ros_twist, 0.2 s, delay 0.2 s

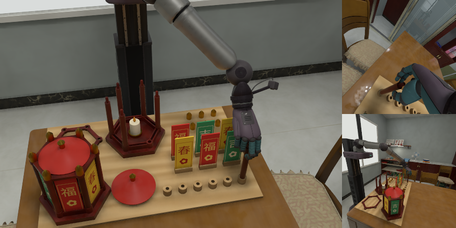R 725 262 953, 0 0 -100, 100 -1 0, 26, tips 16 26 125, 24 68 125, 6 67 125, -10 40 66, -21 39 60. Base. Camera 1427 -115 1756, -74 15 -65, 19 98 0

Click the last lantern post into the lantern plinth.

twist: {linear: {x: -0.002, y: -0.004, z: -0.026}, angular: {x: 0.00, y: 0.00, z: 0.00}}
gripper: {position: 0.012}
thumb: {thumb_x: 0.000, thumb_y: 0.015, thumb_z: 0.000}
index: {index_x: 0.000, index_y: -0.012, index_z: 0.000}
middle: {middle_x: 0.000, middle_y: -0.015, middle_z: 0.000}
ring: {ring_x: 0.000, ring_y: 0.000, ring_z: 0.000}
little: {little_x: 0.000, little_y: 0.000, little_z: 0.000}
cmd_vel: {linear: {x: 0.000, y: 0.000}, angular: {z: 0.00}}
